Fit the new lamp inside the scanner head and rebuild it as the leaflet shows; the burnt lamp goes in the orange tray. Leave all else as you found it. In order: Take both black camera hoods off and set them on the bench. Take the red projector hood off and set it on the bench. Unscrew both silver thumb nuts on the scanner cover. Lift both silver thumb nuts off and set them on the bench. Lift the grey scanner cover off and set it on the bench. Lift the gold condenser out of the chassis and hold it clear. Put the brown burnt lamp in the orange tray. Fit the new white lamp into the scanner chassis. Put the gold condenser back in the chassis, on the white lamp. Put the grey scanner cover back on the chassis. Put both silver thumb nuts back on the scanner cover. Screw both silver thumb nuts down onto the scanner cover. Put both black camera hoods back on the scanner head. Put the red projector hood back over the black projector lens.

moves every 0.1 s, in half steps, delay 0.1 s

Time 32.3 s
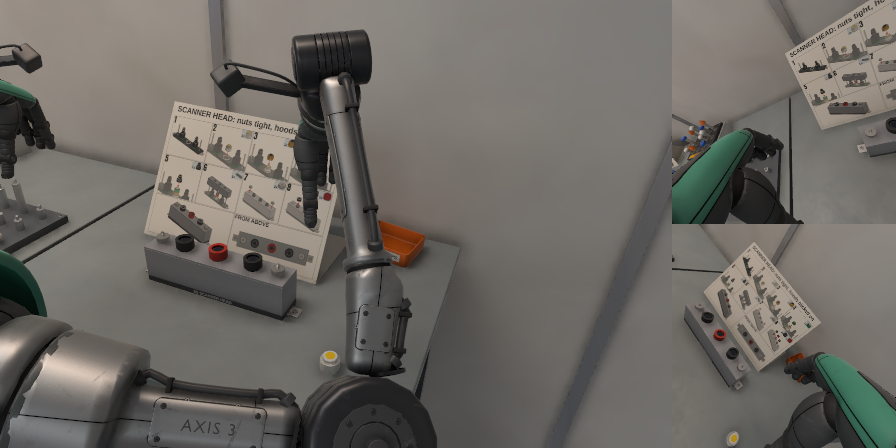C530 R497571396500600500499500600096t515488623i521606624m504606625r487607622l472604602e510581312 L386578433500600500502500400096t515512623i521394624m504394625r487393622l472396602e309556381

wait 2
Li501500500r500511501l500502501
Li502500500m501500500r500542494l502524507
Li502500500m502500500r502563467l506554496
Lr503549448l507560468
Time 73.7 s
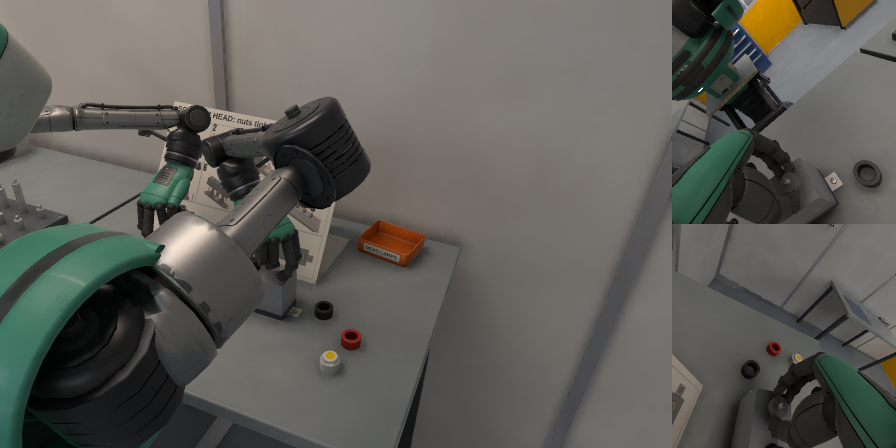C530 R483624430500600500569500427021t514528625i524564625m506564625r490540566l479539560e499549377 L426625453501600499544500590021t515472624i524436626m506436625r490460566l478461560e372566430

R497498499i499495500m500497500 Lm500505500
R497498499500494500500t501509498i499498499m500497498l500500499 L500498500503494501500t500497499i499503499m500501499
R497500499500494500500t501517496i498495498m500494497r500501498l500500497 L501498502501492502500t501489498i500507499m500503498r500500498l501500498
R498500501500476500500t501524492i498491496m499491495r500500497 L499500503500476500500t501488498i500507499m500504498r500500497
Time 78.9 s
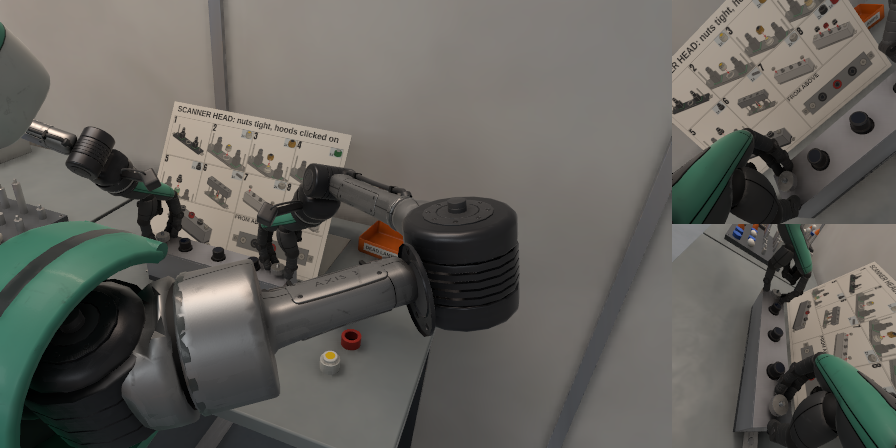C530 R484624431500600499444500583030t514524625i524569626m507569625r490540566l478539559e532555338 L426624453499600500441500419030t515476624i524431626m506430625r490460566l479461560e332546421

R499500496502576499500e501488491 L499502503499576498500
R497500499500576500500e504520499 L500500504499574498500e483512494
R500500500500576500500e504532509 L501498504499572498500e479538502
R503496501501576497500 L501494504499572496500e481568506
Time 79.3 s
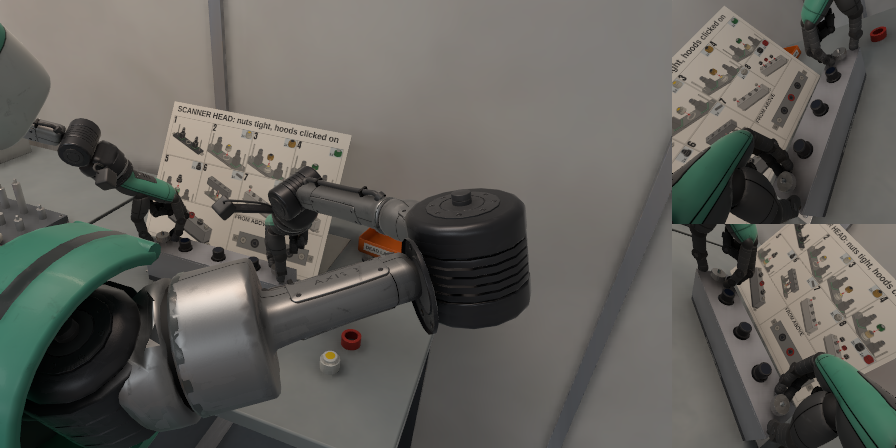C530 R484624430499600499487501599030t514524625i524569626m507569625r490540566l478539559e532554337 L426625453499600501411499454030t515476624i524431626m506430625r490460566l479461560e328548420

R500498500501578497500 L499500503499576498500
R498498501501582497500 L497500503499582498500
R498498501499588498500 L501498502499588498500
R498500501499600498500e457486582 L500500500498598501500
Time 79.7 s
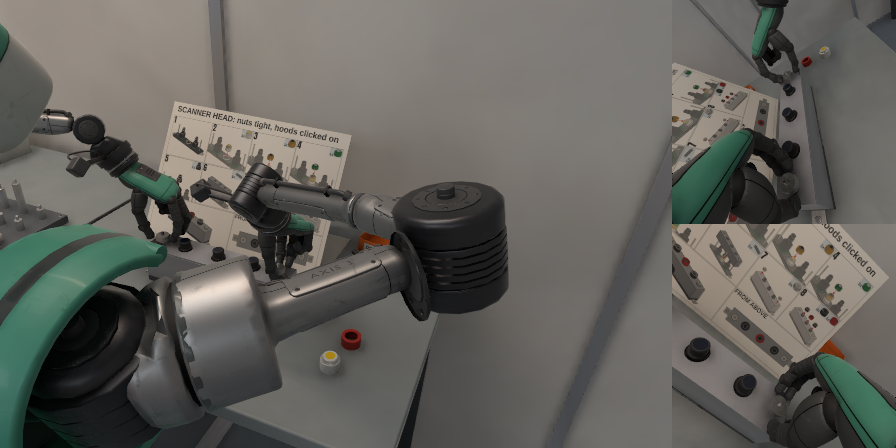C530 R484624430500600500541500591030t514524625i524569626m507569625r490540566l478539559e530556343 L426624453500600501400500507030t515476624i524431626m506430625r490460566l479461560e327560422

R497500499499614498500 L503502501500612500500
R497500499499622498500e435498595 L503500501499622498500
R497500499497626499500 L502502499500626500500
R497500499497626499500e422494581 L502502499501628502500e626508519
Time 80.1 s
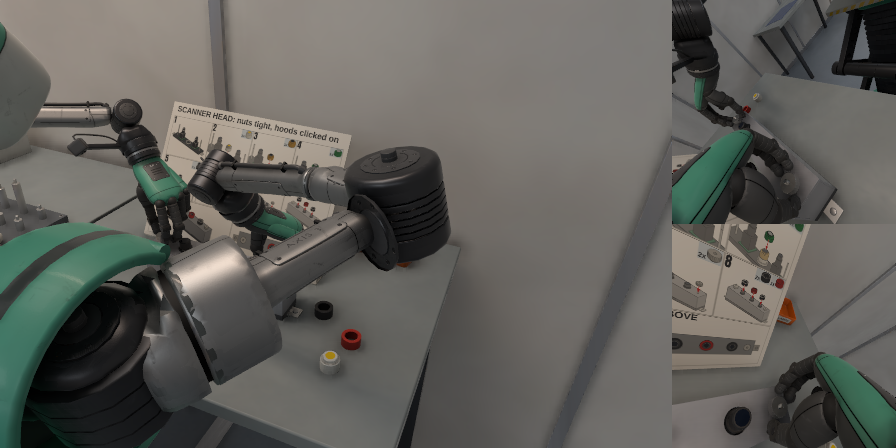C530 R484624430499600501594500535030t514524625i524569626m507569625r490540566l478539559e520555360 L426624454501600500435500576030t515476624i524431626m506431625r490460566l479461560e342566428

R497502497497626499500t501502500i500498500e410464572 L502502499501628502500t500499500i500503499m500501500
R499498498499626498500t501506500i500494500m500495500e413452556 L500500500501626502500t500495500i500507500m500505500
R497494499499628498500t500506500i500494500e423474546 L499498498501626502500i500506500
R496494500498596501500t500505500i500494500m500495500e449490529 L499498498503594503500t500495500i500505500m500505500
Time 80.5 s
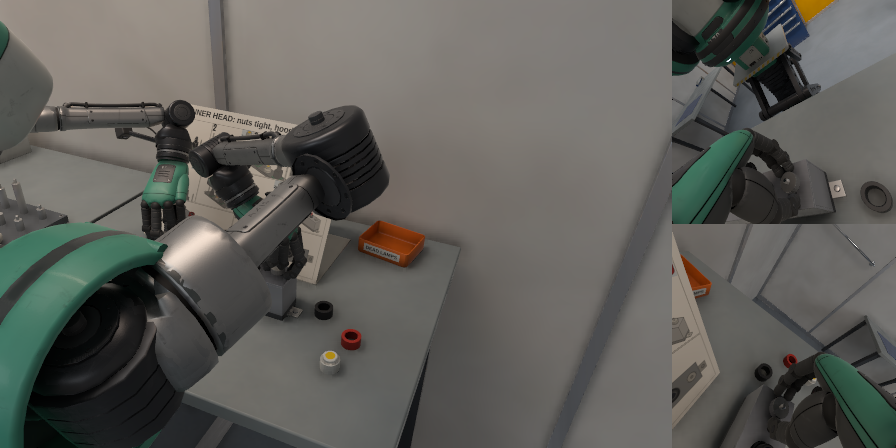C530 R484624430500600501580500440022t515527625i524564626m507566625r490540566l478539559e501549376 L426624453502600499529500596022t515472624i524436626m506434625r490460566l479461560e370567430

R497496499498546501500t500500499i500494500m500495500 Lt501500500i500502500m500505500
R499500498498508501500i500498499m500495500 Lm500505500
Rm500495500 L498498501501498502500i500501499m500505500
R498498501500494500500t501506499i499495499m500498499 L498500501501494502500t500498500i500504499m500501500
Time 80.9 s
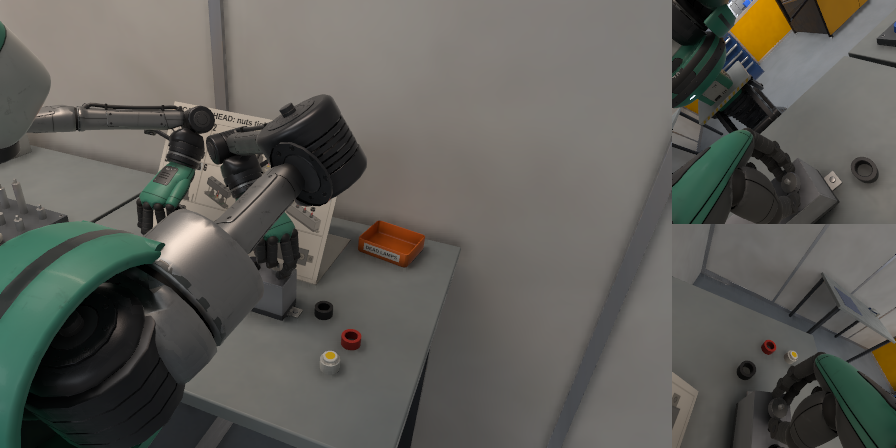C530 R483624430500600500567500426020t514526624i524562626m507561626r490540566l478539559e498549378 L426624453500600500546500589020t515473625i524436626m506439626r490460566l479461560e373566429

R498498501500492500500t502513497i498491498m499496497r500500498l501500498 L499500503501492502500t500489498i499508498m500504498r500500499l500500499
R500498500501464502500t502517496i498489497m499494496r500500497 L501500502500464500500t501483495i498510497m500507496r500500497l500500497
R500500500499420503500r500500497l501501497 L501500502500420500500l501500497
R502500499498388501500t501515496m500495498r500500497 L498498501500388500500t502483495i498511497m500508496r500500497e415504508
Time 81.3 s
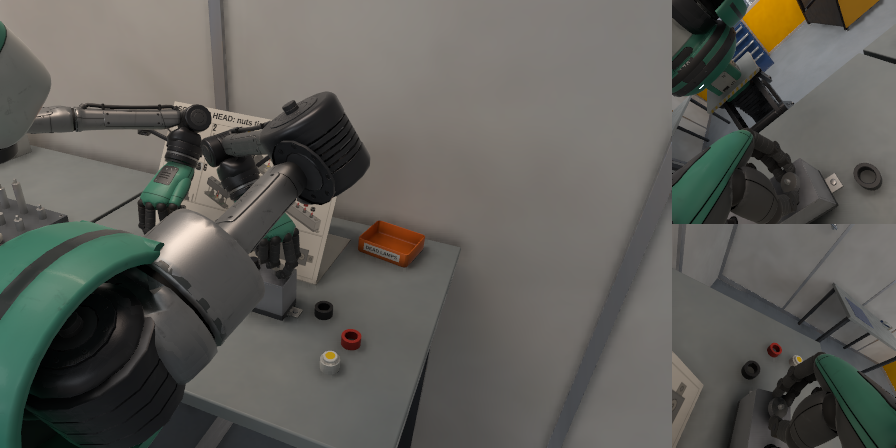C530 R483624430499600500585501447017t515529624i524561626m506560624r490540564l479539557e500546376 L427624453500600500521500598017t514470624i524437626m506439625r490460564l479461557e369567430

R502498499500378500500t502517495i498488496m500494498r500500497l500500498 L498498501500376500500t503482494i498512496m500509496r500500497l501499497
R502498499500376500500t502519494i498487495m500493497r500500497l500500498 L498498501500374500500t504479493i498512496m499510495e380496496
R502500499498376501500t502521493i497486495m500492497r500500497l500500498e561472431 L498498501499374498500r500500497l500500498
R504500499498376501500r500501497l500501498 L498498501499374498500r500500497l500500498
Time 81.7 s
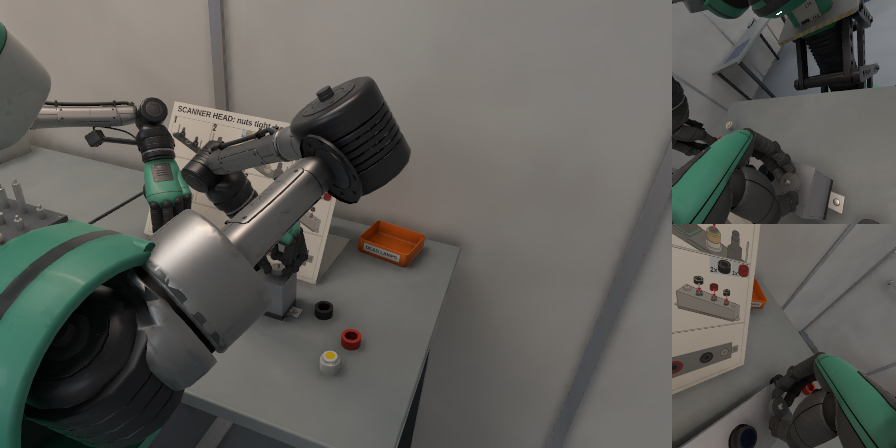C530 R484624430500600500595501531016t514529624i525560626m506560624r490540560l479540554e511540365 L426625454499600501439499579016t514470624i524438626m505440625r490460560l479460554e347567430

R502500499498378501500i497487496m500493497r500501497l500501498e580516410 L497498499499374498500m500509496l500500498e386478464
R501502497500386500500l500501498 L497498499499382498500
R504502499501398502500e564538418 L499498496499396498500i497513495r500499498l500499499e434458468
R504502499501408502500r500501499l500501499 L499498496499408498500
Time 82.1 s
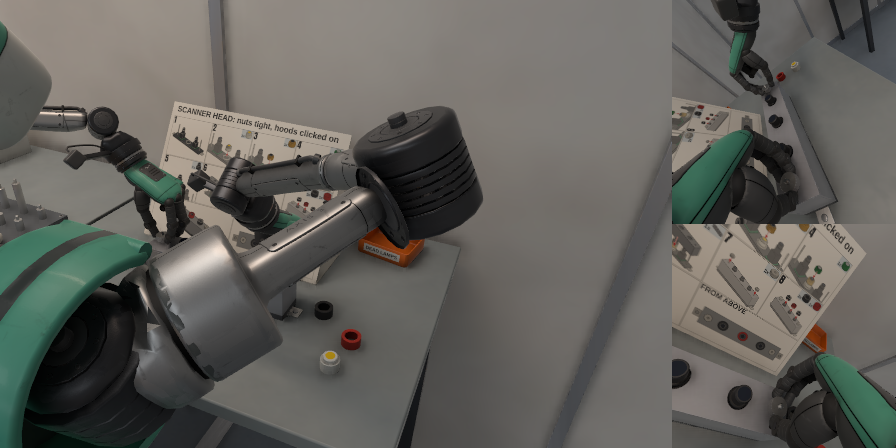C530 R484623431500600500551500586016t514530624i525561626m506560625r490541557l478541552e522543352 L426624454499600500402499518016t514470624i525438626m505440625r490460558l479460552e332563425

R504502499499416503500 L499498496499416498500
R504502499498422501500 L499498496500420500500t505480493i497513496r499499499l500499499
R504504499498426501500i497485495r499501499 L500500494500424500500e498482494
R504502499499428503500 L500500494500426500500e498508501
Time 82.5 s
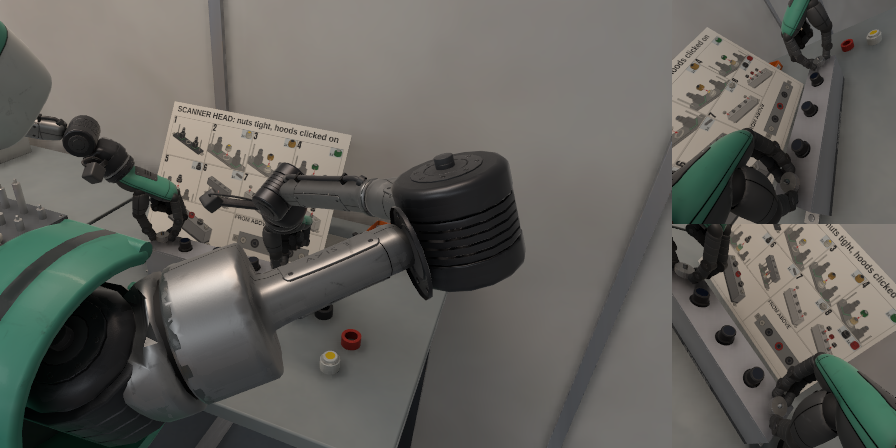C530 R484623431501600500494500600016t514530624i525562626m506560625r490542557l478542551e529547340 L426624454500600499408499461016t514470624i524438626m505440625r490459557l478459551e326555421

R504502499499428503500 L500500496500426500500r500498499
R504502499499428503500 L500500496501426502500
R504502499499426503500 L502500495501424502500
R502504499496418501500 L502500495501416502500
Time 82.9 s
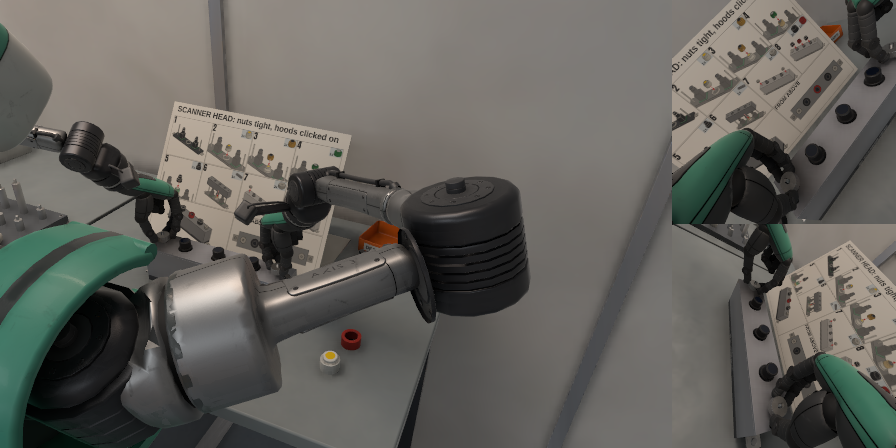C530 R484623431501600501440500580016t514530624i525562626m506560625r490542556l478542551e532554338 L426624454500600500445500416016t515469624i524437626m505440625r490457556l478458551e329556423

R502504499496410501500 L502500495501408502500
R502502499496400501500e480536562 L503500497499398503500e591490528
R502502499496388501500 L503500497499388503500
R500502500496380501500t502519494i496484494r500501500e448522596 L503500497499380503500e615500523
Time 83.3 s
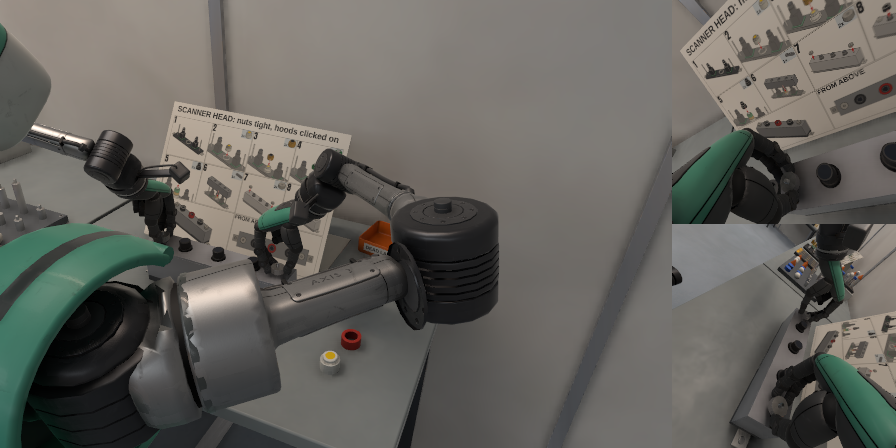C530 R484623431501600501406501533016t514530624i526562626m506561625r490542556l478542551e530561345 L426624454501600499502499400016t516469624i524437626m505440625r490457556l478458551e340555427

R500502500494376502500 L504502499500376504500
R500500500496376501500e423512599 L504500499500374504500e608498506
R499500498496376501500 L503502497499374503500m500508497e606468490
R499500498496376500500 L504500499499376503500e603448478
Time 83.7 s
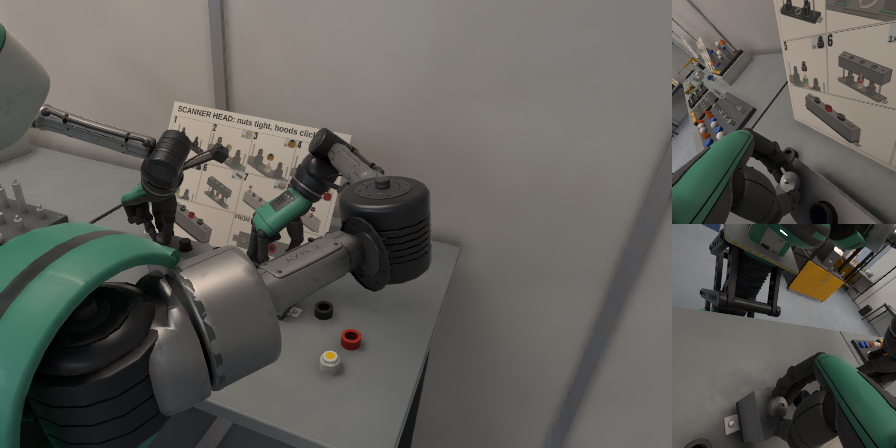C530 R484623431500600502420501440016t513530624i525561626m506561625r490543556l478542551e515564368 L426624453501600500584499445016t516470624i524437626m505440624r490457556l478458551e366553429

R497500499496376500500t505519494 L504498500499376503500e583480482
R498496501496402500500 L503496501501400502500
R498492501497448499500 L502494499500446500500
R499492498 L502492499500484500500
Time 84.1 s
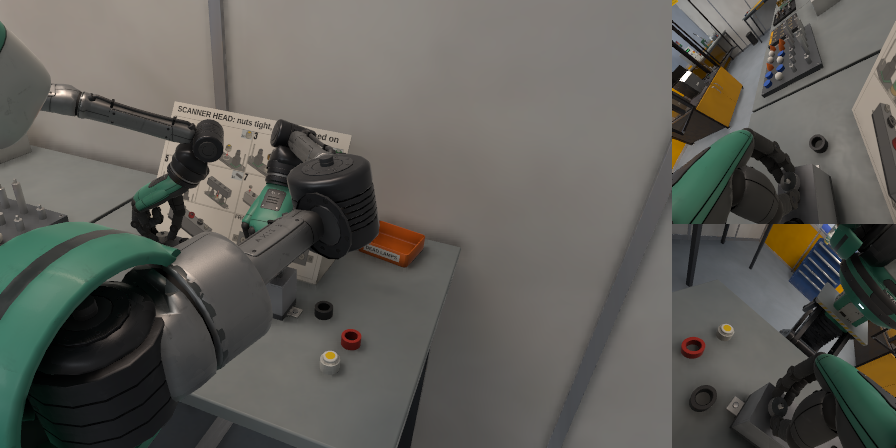C530 R483623430499600500474500404016t513530624i525561626m506561625r490543556l478542551e504564377 L426624453500600500600500508016t517469624i524437626m505440625r490457556l478458551e378552427

Lt501481494i498515495
Rt505517495i497486495m500494498
R498498501t504514497i497488496m500496499
hold
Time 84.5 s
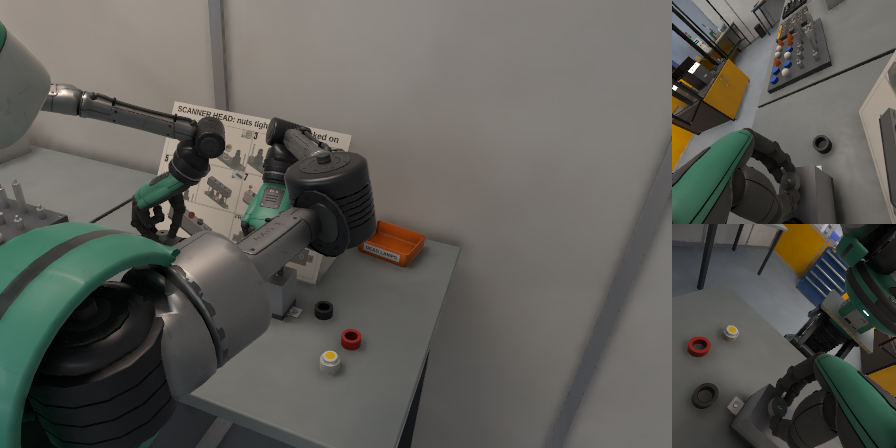C530 R483622430500600500474500403016t514529624i525561626m507560625r490543556l478542551e504563377 L426623453500600500600500509016t516470624i524437626m505440625r490457556l478458551e378552427

L500498500
R500494500t503515496 L500492500
R500484500 L500482500
R500474500 L500474500t501487496i498511496m501504498e500482496
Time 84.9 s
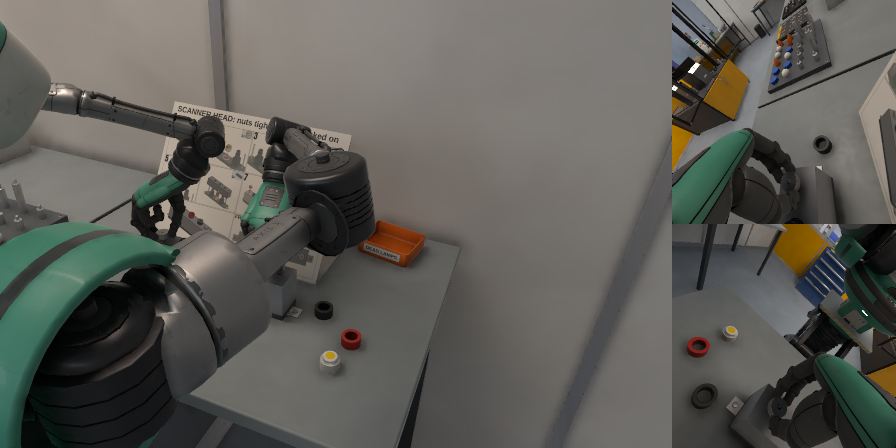C530 R483621430500600500474500403017t514529625i525561626m507560625r490543556l478542551e504563377 L426622453500600500600500509016t516470624i524438626m505440625r490457556l478458551e377551427

R500468500 L500470500e507468491
R503468490500516500500 L491470495500514500500t501486496
R505474474499542498500e543486468 L473472487500536500500e471438488
R510482460500568500500t503516495m499495498e569488442 L457482483500560500500m500505499e445434485
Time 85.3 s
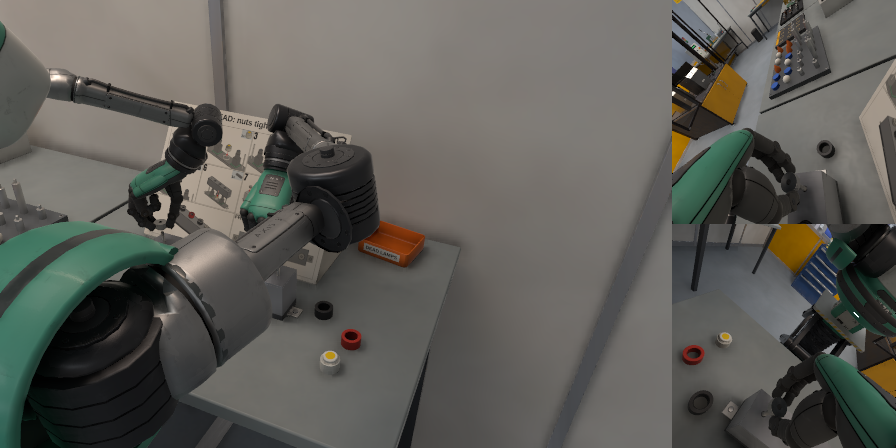C530 R484615429500600500462500408017t514529625i525561626m507560625r490543556l478542551e507560374 L424616452500600500600500498017t515471624i525438626m506440625r490457556l478458551e375543425

R512496448500588500500e586494418 L449498480500578500500t502483495i497511496m500506498e428446488
R513510441501598502500t504518494i497486495m500494497e593502398 L443524475500582500500t502481494i497512496e414482500
R512522439500600500500t504520494i497485495m500493497e588508381 L438550475500576500500t503479493i497513496m499508497
R512534439501600502500t504521493i497485494e577512375 L438572475500566500500
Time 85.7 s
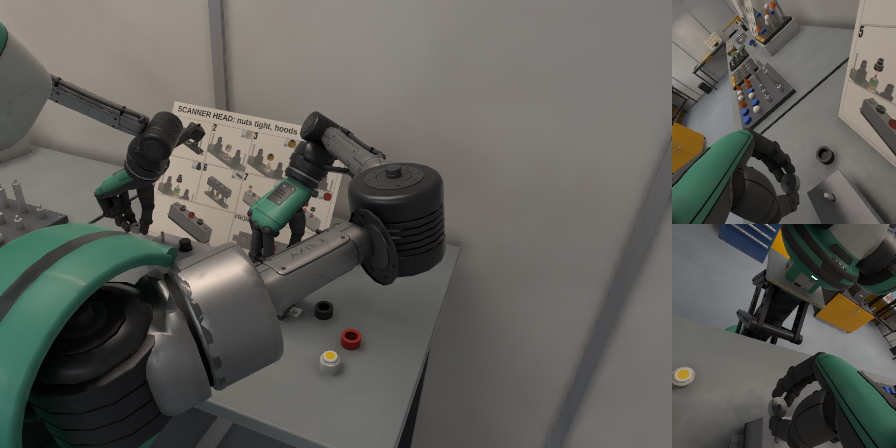C530 R486616419501600500419501441016t514529624i524561626m506560625r490543556l478542551e520559361 L415619449500600500588500452017t515471624i524438626m507440625r490457556l478458551e363536423

R512546437501600502500e565516362 L444586477500558500500i498513495e425546513
R512560437501598502500e550522361 L455588479500550500500e428574518
R511568442501594502500e533526368 L467582483500540500500e438582518
R507576454501576502500e519528398 L478568489500528500500e461574509
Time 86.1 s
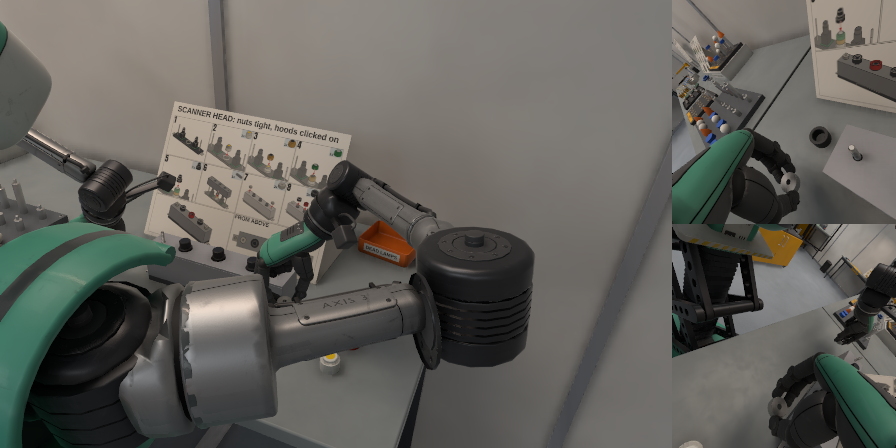C530 R489628406501600499401501515016t514529624i525561626m506560625r490543556l478542551e535564328 L404638444500600500559500419016t515470624i524438625m506441625r490457556l478458551e344549426

R505580470501550502500e508524439 L490548497e477558507
R502574484501524502500 L498528501e493538505
R502554495 L501512502e499518503
R499532498502502499500
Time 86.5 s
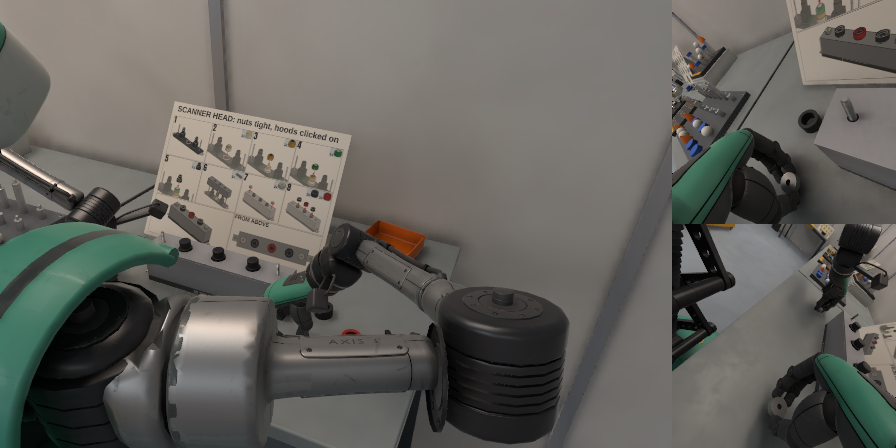C530 R489641402500600499407500537016t514529624i525561626m506560625r490543556l478542551e536567321 L402644443500600500555500416016t515470624i524439625m505441625r490457556l478458551e341556427

Rt503518495i497486495m500496498
Rt503516496i497488496m500497499
R500504500t503519494i497487495m500496498
Rt504521493i497486495m500495498
R500502500t502511497i499493498m500497499 L500502500t501489497i498507498m500503499
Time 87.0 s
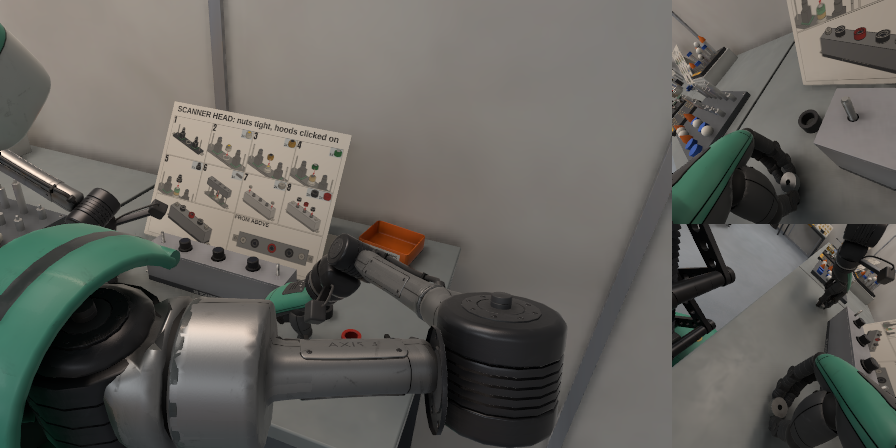C530 R489644402500600500407500538016t514529624i524560626m506559624r490543556l478542551e536568321 L402644443500600500555500416016t515470624i524438625m505441625r490457556l478458551e341557427

R500498500t500499500i501500500m500500501 L500500500t500501500i500501500m500501500
Rt500499500i500501500m500501500 Li500499500m500499500
R500498500t500499500i500502500m500502500 L500500500t500501500i500498500m500498500
Rt500498500i499502500m500503500 Lt500501500i500498500m500497500
Rt500498500i500503500m500503500 L500498500t500502500i500497500m500497500
